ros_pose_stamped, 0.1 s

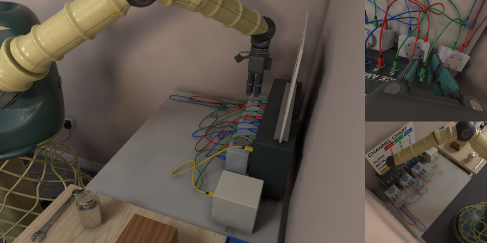R 924 -218 197, 1 0 -100, 61 79 1, 20. Base. Camera 400 -1113 709, 21 81 -55, 97 -26 0
pose: {position: {x: 0.9239, y: -0.2182, z: 0.1972}, orientation: {x: 0.321, y: 0.947, z: 0.002, w: 0.003}}
gripper: {position: 0.0199}
base: {forward: 0.0000, left: 0.0000, turn_left: 0.000}

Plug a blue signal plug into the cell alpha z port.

pose: {position: {x: 0.9227, y: -0.1672, z: 0.1899}, orientation: {x: 0.323, y: 0.946, z: -0.001, w: 0.000}}
base: {forward: 0.0002, left: 0.0000, turn_left: 0.000}
